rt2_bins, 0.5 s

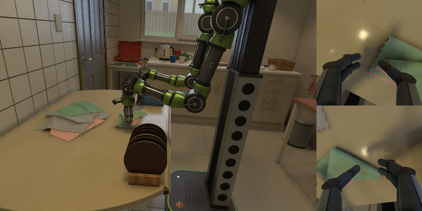R 511 -159 842, 6 18 -98, -40 -90 -19, 40, tips 0 -29 145, 12 28 147, -12 28 147. L 514 113 843, -4 11 -99, 41 -91 -12, 39, tips 0 29 145, 12 -28 147, -12 -28 147. Base. Camera 305 1119 1342, 3 -93 -36, -100 -6 6

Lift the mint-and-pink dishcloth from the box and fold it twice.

0 104 149 125 115 135 66 172 128 128 128 128 128 128 128 128 128 107 128 146 110 121 157 175 128 128 128 128 128 128 128 128 128 128 128 128
